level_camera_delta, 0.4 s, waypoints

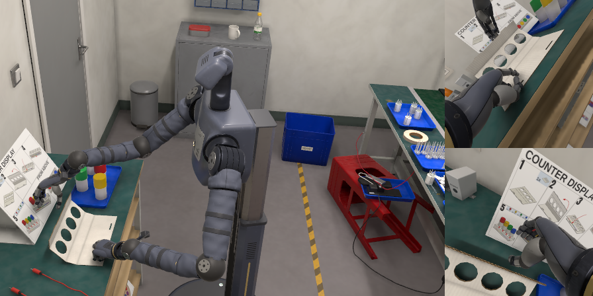R -587 1222 1460, -5 98 -21, -100 -4 4, 54, tips 15 12 125, 21 81 125, 4 82 125, -13 82 122, -27 84 109. L -353 1352 1316, -25 96 16, 81 29 -51, 0, tips 33 -78 95, 29 -113 120, 5 -40 64, -10 -38 59, -22 -37 54. Base. Camera 1342, 4 53 85, 100 -7 0

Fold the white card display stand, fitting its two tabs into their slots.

R524497495500497499508t500496500i500504500m500504500r500504500l500504500 L500509500497500496500t500500500i499509503m500500501r500500500l500500501 B500500500
